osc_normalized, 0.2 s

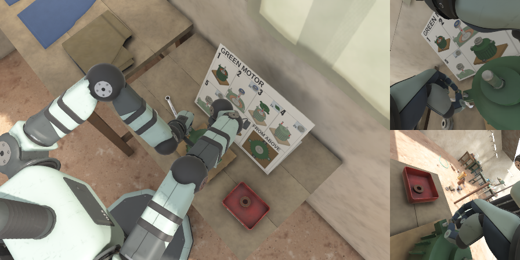R 484 -76 140, -4 -3 -100, -86 -52 5, 4, tips 15 27 90, 16 48 91, 5 38 54, -9 35 48. L 490 75 141, 3 3 -100, -87 -50 -4, 4, tips 15 -27 90, 15 -48 92, 5 -38 54, -8 -36 48. Base. Camera 318 -271 1136, 17 30 -94, 75 -66 -8

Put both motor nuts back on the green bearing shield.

[-0.006, 0.003, -0.027, -0.001, 0.000, 0.007, 1.00, 0.005, 0.018, -0.005, 0.000, -0.012, -0.004, 0.000, 0.000, 0.000, 0.000, 0.000, 0.000, -0.006, 0.000, -0.026, 0.000, 0.000, 0.000, 1.00, 0.003, -0.015, -0.005, 0.003, 0.005, -0.008, 0.000, 0.000, 0.000, 0.000, 0.000, 0.000, 0.000, 0.000, 0.000]
